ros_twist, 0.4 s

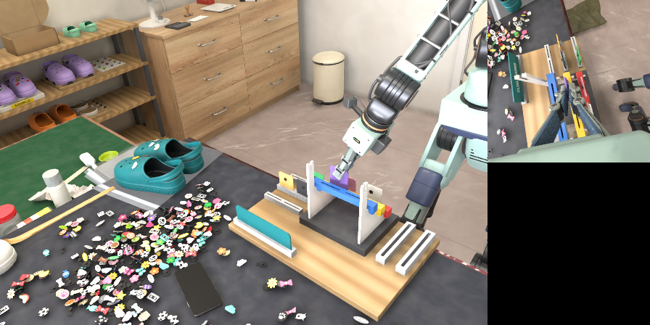R 508 -161 166, 1 -45 -89, -100 -2 0, 4. Base. Camera 1229 339 771, -53 -65 -54, -72 68 -11

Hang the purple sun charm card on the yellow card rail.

twist: {linear: {x: -0.001, y: 0.000, z: -0.026}, angular: {x: 0.00, y: 0.00, z: 0.00}}
gripper: {position: 0.000}
cmd_vel: {linear: {x: 0.000, y: 0.000}, angular: {z: 0.000}}
